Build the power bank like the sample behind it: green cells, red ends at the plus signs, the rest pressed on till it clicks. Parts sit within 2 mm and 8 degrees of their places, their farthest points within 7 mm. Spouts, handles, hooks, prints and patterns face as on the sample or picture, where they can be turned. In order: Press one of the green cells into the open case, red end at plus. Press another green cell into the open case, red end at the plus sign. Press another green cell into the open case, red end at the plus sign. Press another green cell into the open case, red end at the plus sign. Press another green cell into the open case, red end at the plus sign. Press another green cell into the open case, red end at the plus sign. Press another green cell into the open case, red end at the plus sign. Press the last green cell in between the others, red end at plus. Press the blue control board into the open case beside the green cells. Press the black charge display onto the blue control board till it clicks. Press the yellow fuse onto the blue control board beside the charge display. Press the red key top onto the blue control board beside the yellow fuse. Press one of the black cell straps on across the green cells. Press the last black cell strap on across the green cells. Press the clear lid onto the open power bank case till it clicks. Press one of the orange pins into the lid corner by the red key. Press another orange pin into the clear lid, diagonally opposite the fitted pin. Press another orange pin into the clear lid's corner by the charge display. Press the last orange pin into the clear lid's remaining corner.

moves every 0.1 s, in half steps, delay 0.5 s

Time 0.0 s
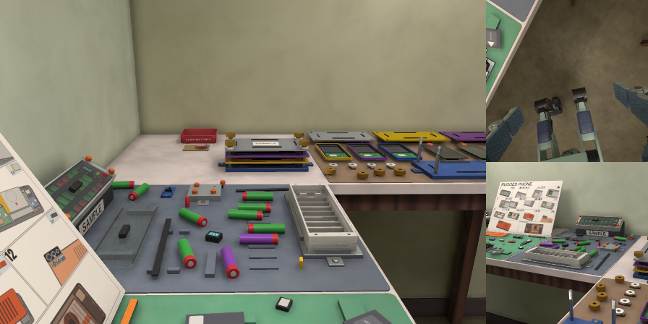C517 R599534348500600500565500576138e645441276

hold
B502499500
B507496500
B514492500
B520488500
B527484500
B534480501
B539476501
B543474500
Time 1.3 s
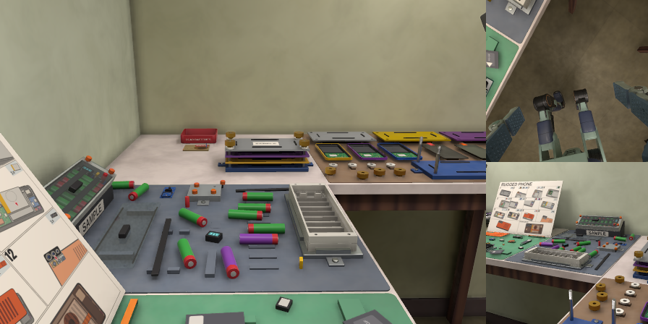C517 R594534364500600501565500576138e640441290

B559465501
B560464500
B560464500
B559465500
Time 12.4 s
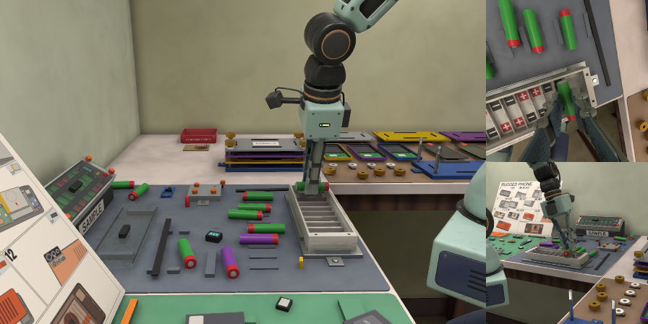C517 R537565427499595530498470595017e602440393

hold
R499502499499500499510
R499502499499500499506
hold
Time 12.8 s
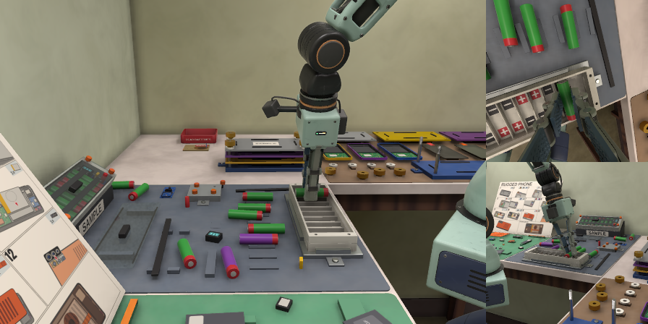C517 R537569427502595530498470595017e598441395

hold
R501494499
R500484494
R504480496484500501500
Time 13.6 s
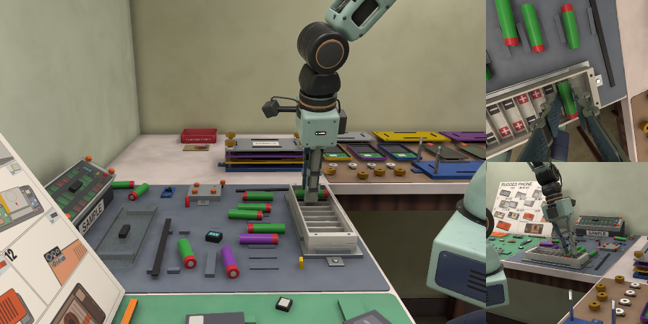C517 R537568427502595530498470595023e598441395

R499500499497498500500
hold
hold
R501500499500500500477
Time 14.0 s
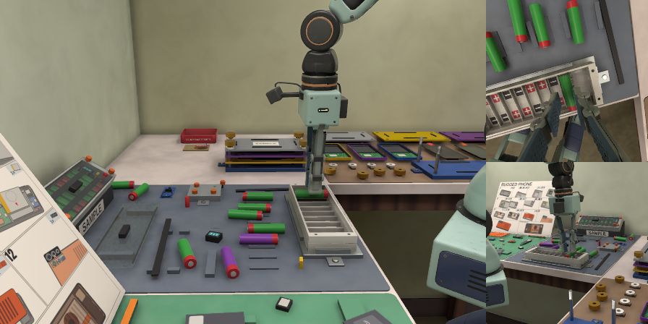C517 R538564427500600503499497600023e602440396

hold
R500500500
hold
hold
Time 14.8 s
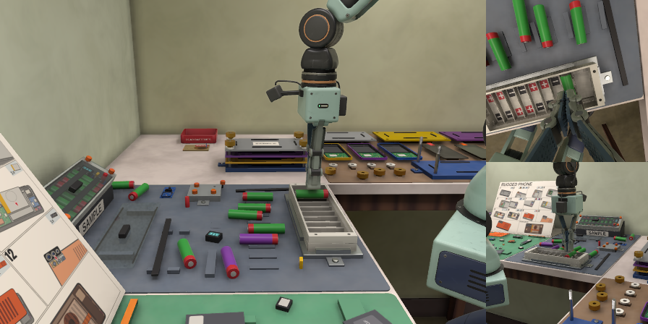C517 R538564427500600500498500600000e601441397

R500526500
R500526500
R501528499
R501528499
R500522497
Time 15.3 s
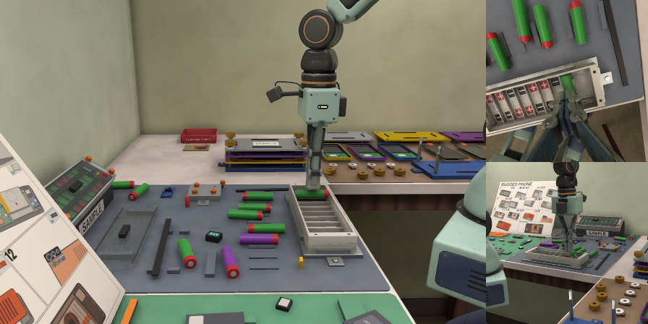C517 R538565427500600500498500600000e601441397

R502512496
R502510496
hold
hold
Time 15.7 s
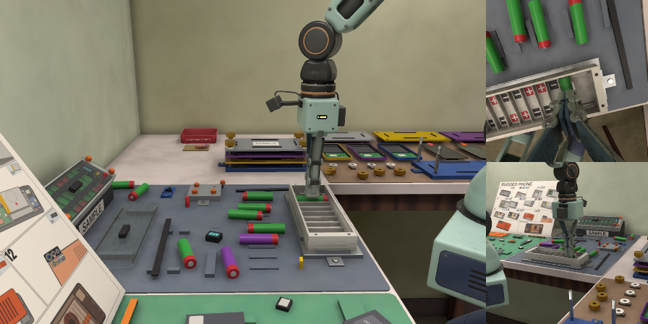C517 R538569428499600500498500600000e598441399

hold
R500488497
R492470500
R457462510501500504500
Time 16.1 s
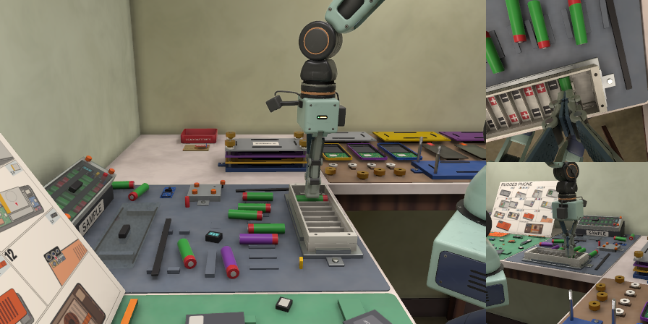C517 R538569428499600501498499600000e598441399

R424468519503498506500
R406480526501498504500
R400486528503498506500
R397490528503498509500
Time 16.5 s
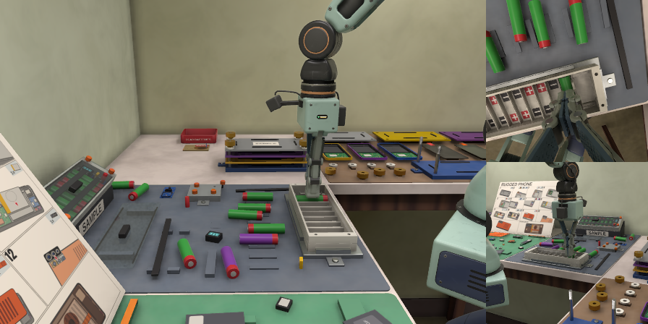C517 R538568427500600500498500600000e599441399

R397492525503496509500
R399494527503498509500
R397496528504498507500
R399496527504498507500
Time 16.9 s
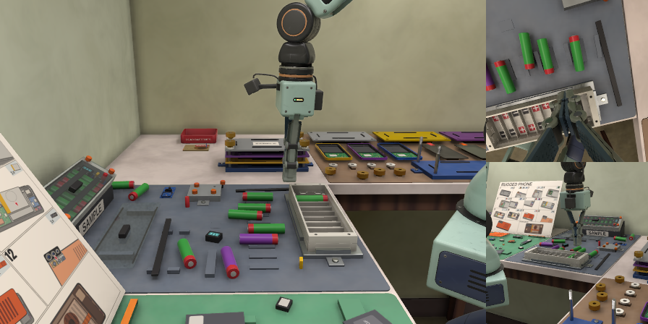C517 R524561431497600501497499600000e593442402

R399498527503498509500
R399498527503498509500
R399498530503496509500
R399500527503496509500
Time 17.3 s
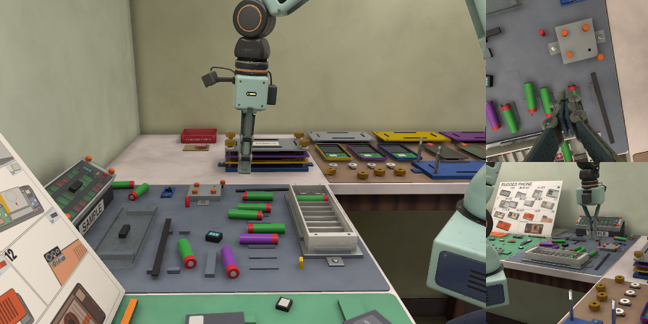C517 R502560437492600503495497600000e580448410

R399502527504498507500
R399504527504498507500
R399506527504498510500
R399508527504498510500
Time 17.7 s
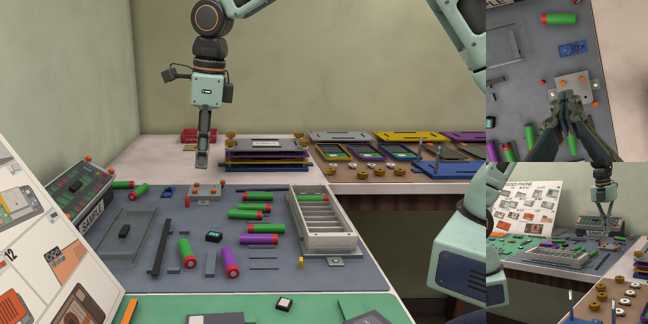C517 R479559443488599504494495600000e566457416

R403510526503498509500
R423516521504498507500
R444518517
R470510509
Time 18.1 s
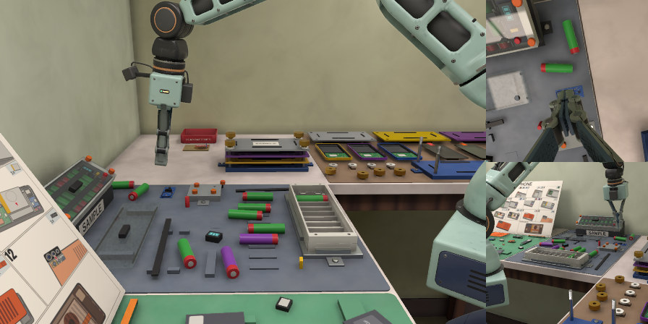C517 R457559449484599506492493599000e550471421

hold
hold
hold
R499510501501498501530
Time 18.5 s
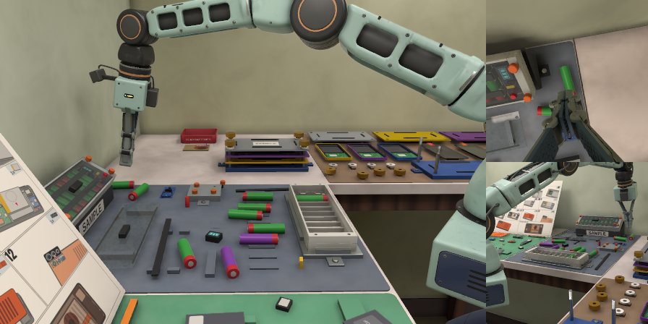C517 R437562454479597508491490599000e536493422

R500518500
R501526501500498500500
R500532503
R500536503
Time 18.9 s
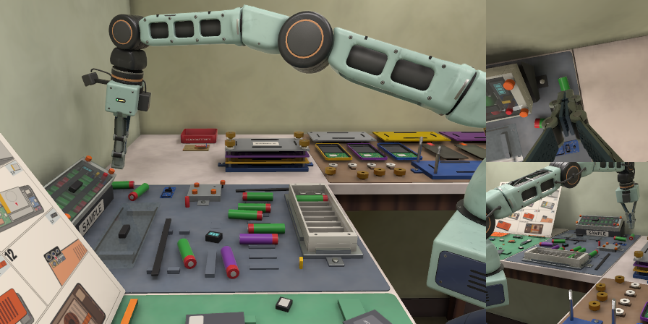C517 R433563455478597508491489599000e532501422

R500530500
R500522500
R500516500
R500510500
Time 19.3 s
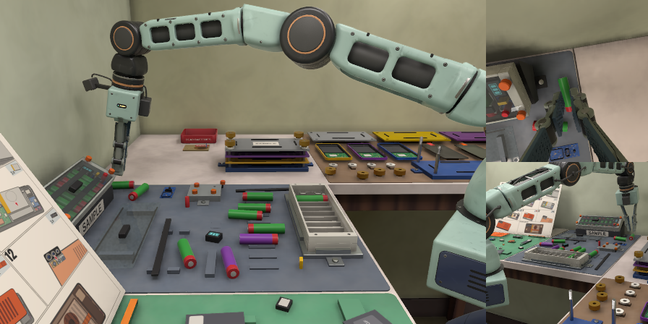C517 R433567455477597509490489599019e533499422

hold
hold
R500500500500500500482
hold
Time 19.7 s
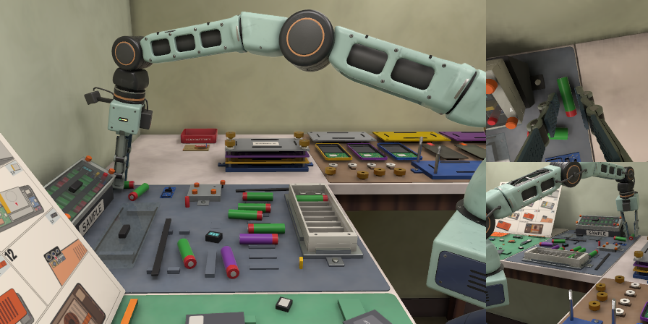C517 R433573455477597508489489599030e533500423

hold
hold
hold
hold
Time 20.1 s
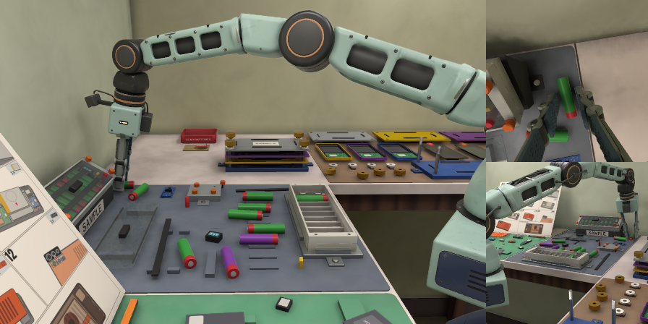C517 R433574455477597508489489599030e533500423

R500500500500500500493
R500500500500500500504
Re496498487
Re494496479
Re495496480
Re495500483
R500492500
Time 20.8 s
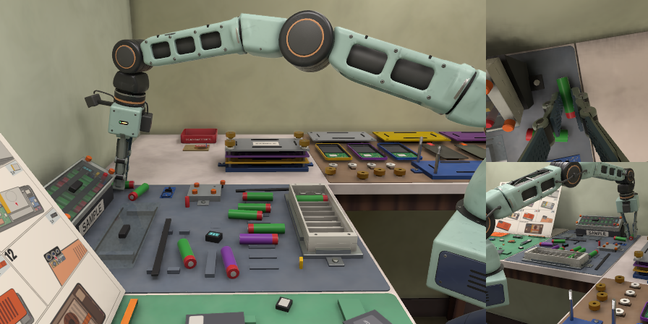C517 R433574455477597508489489599018e533500423

R500472500
R511456497e510466488
R539458488499500501500e529416478
R561468480497502500500
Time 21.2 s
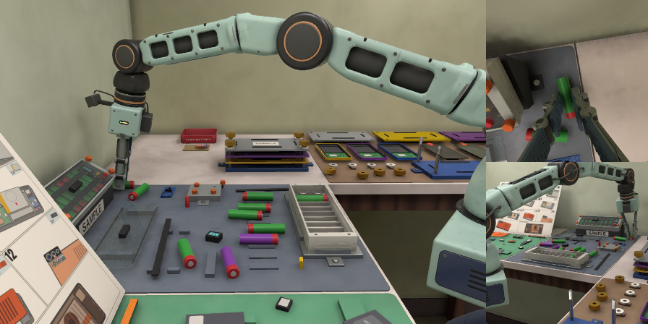C517 R433574455477597508489489599018e532500420

R578474475
R590480470497502497500
R597482469496502498500
R600486469496502498500
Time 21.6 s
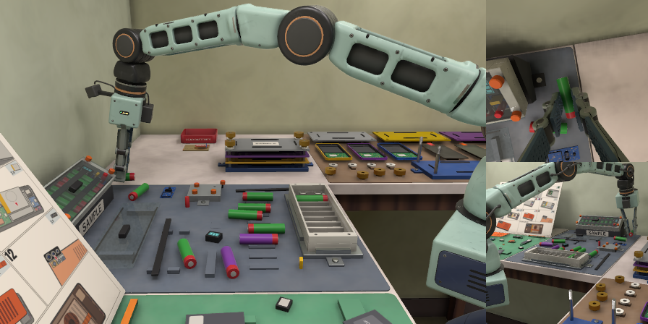C517 R434569455477597508489489599018e532497418

R600488469496502496500
R600490469496502496500
R598492470497502497500
R598492470497502497500
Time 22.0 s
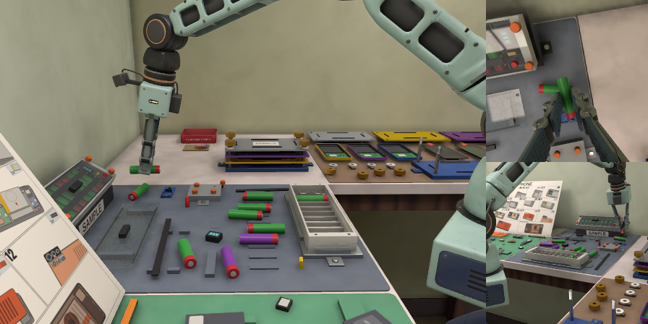C517 R453563449476597507491491599018e545473412

R600492469496502496500
R598494470494502497500
R597494469496502498500
R598496470497504497500
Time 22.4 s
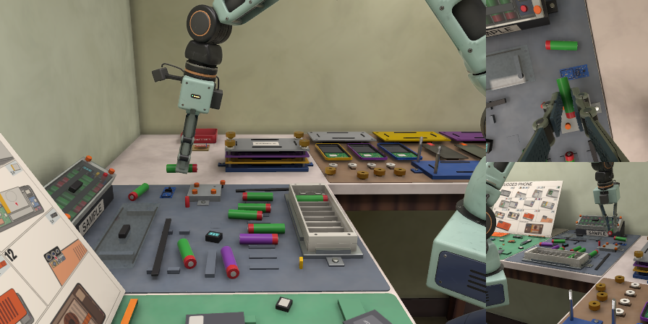C517 R475560443477597505493493599018e562457407

R598498470497504497500
R598498470497502497500
R598500470494502497500
R596506470
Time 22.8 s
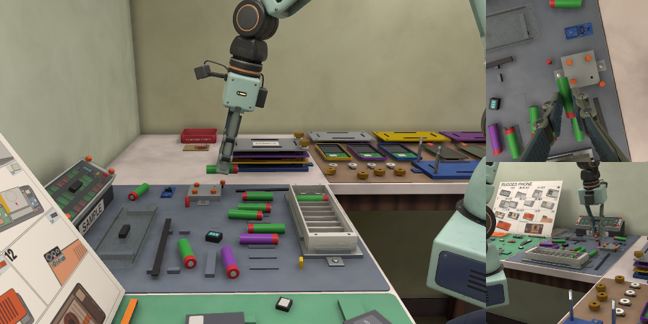C517 R497558436477597503494495600018e579447402

R590512473497502497500
R580516477497502497500
R556522483
R529528492
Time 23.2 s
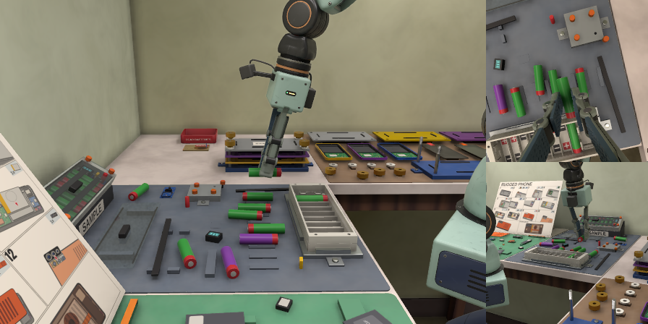C517 R518558429477597502497497600018e598441396

R510522496
hold
R500500500
hold
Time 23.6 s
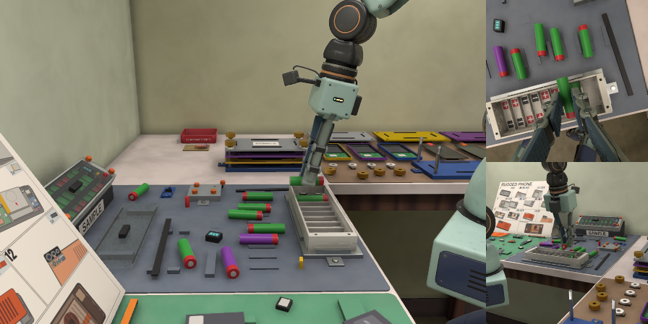C517 R537561424478597500498499600018e614440391

hold
R500506500
R500514500
R500518500
R500518500
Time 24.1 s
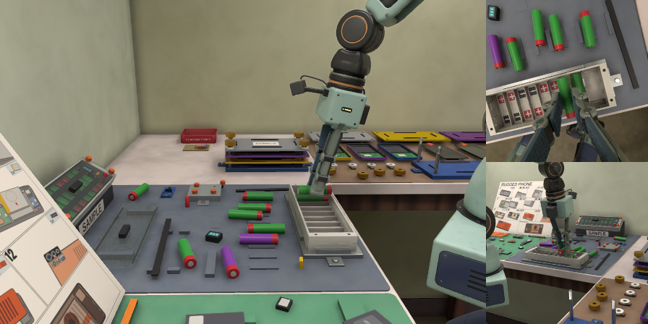C517 R539564423479598500498499600018e614440391

R500512500
hold
R500502500
hold
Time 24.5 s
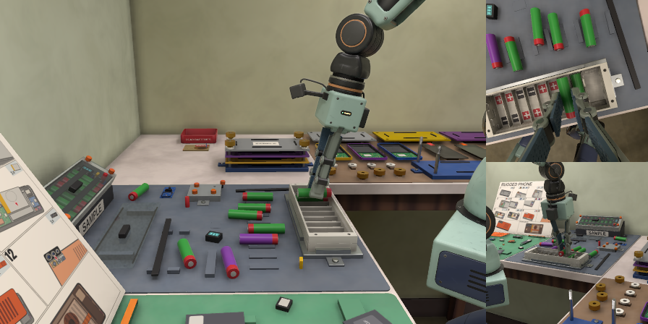C517 R539566423479598500498500600018e613440391

R500502500499502501510
R500502500499502501505
R500502500500500500500
hold
hold
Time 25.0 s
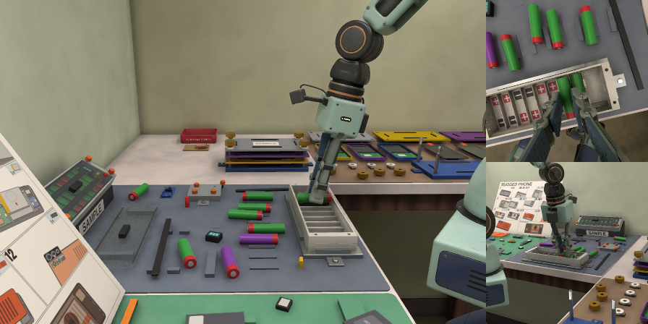C517 R539568423479598500498499600018e611440392

R501494501
R504484502499500499500
R499480499500500483500
R492486500501500460500
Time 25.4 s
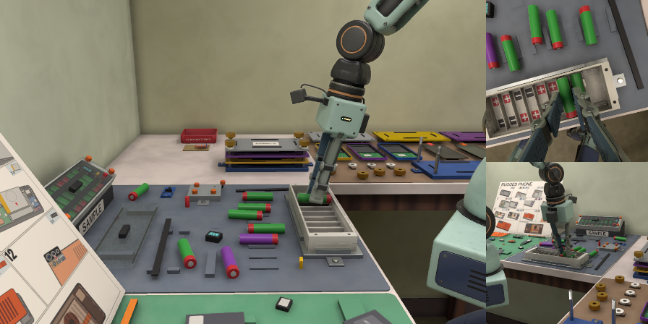C517 R539568423478598500498499600022e611440392

R489494503501500463500
R494498503500500483500
hold
hold
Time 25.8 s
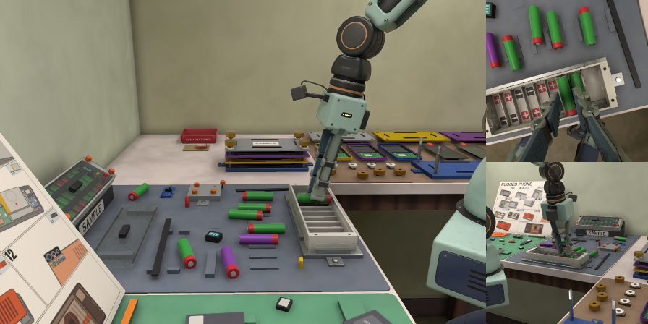C517 R540566423480598500499500600023e612440392

R499502499500500500477
hold
R500500500
hold
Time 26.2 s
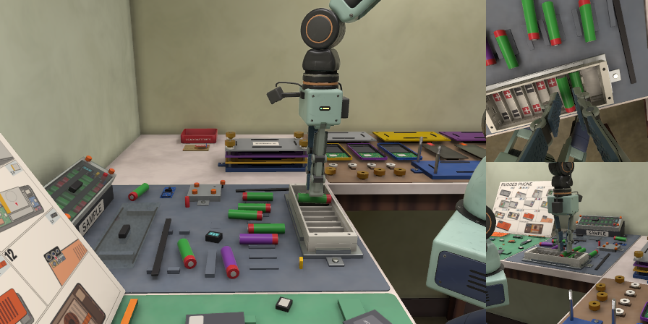C517 R538564423500600501498499600023e602440395

hold
R500508500
R500518500
R500526500
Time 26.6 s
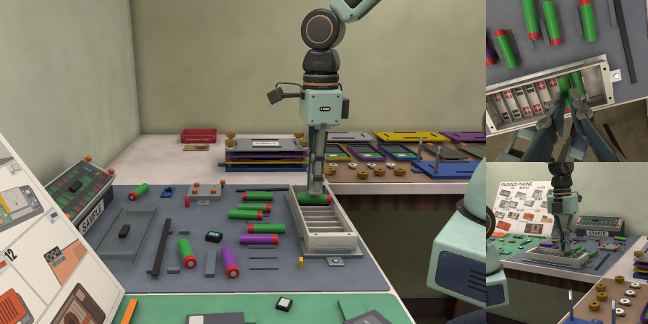C517 R538565423500600501498499600004e602440395

R501526499
R501528499
R500528500
R500524500
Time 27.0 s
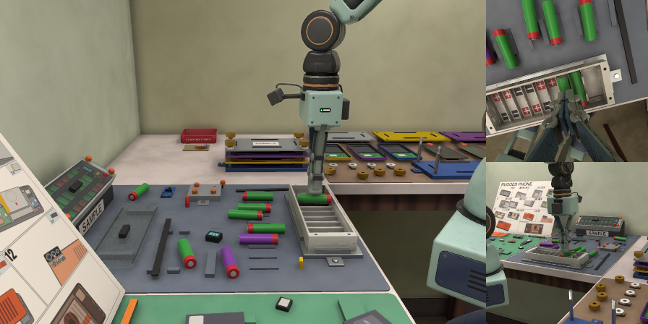C517 R538566423500600501498499600000e601440395

R501514499499500499500
R501510499
hold
hold
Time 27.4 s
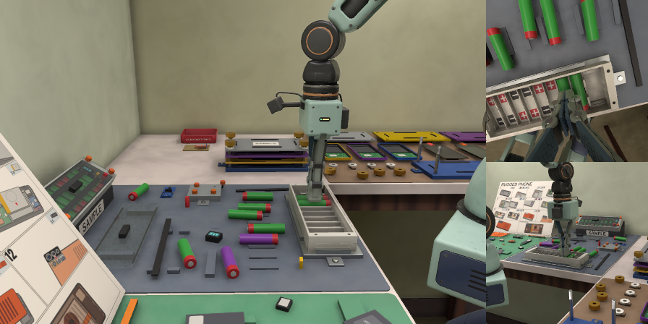C517 R538569423499600501498499600000e598441396

R499490499500496500500
R494470503500486500500
R478464512500460500500
R461474523499436499500
R450484528499426499500
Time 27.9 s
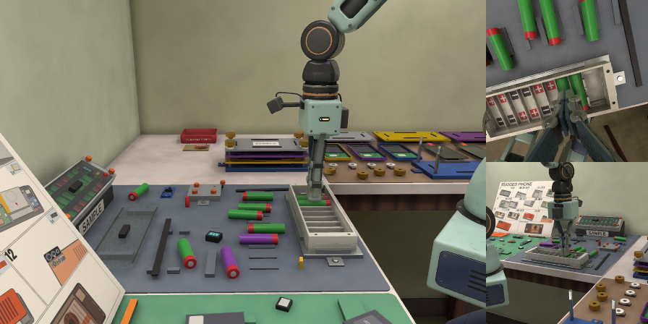C517 R538569423499600500498500600000e598441396

R448488530500422500500
R450490531501422501500
R450494531500424500500
R448496530500424500500
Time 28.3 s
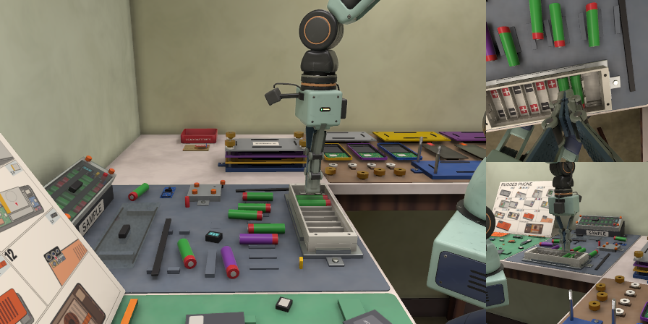C517 R536564424499600501483499599000e600441395

R448498530500422500500e457514519
R454504527500426503500
R461512523500436503500
R477508514501462501500
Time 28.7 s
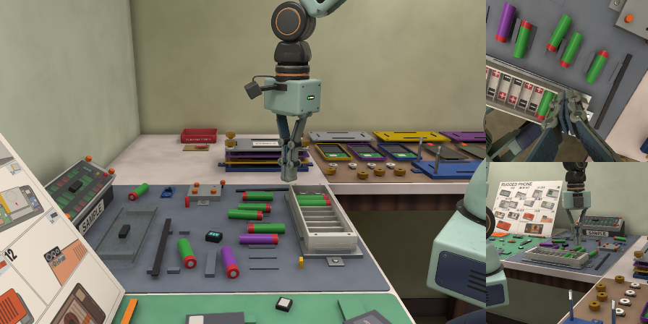C517 R525561431500600500432500573000e592442400

R493502504
R500500500501498501500
hold
hold
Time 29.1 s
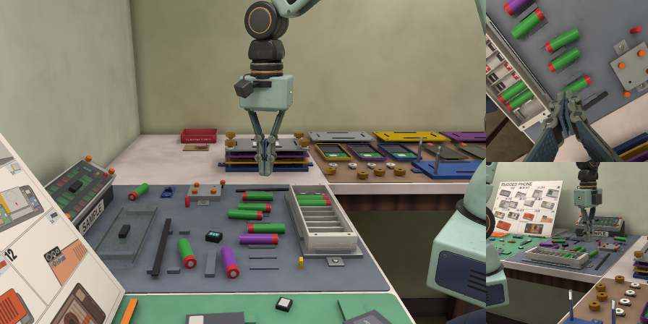C517 R514561437500600500403500525000e582446405

R501498499500500500540
R500500500500500500540
R500500500500500500540
R500500500500500500540
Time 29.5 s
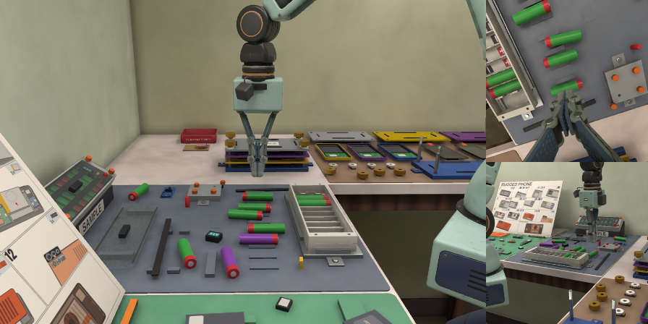C517 R511562439500600500400500507000e580447406

R500500500500500500540
R500500500500500500540
hold
hold
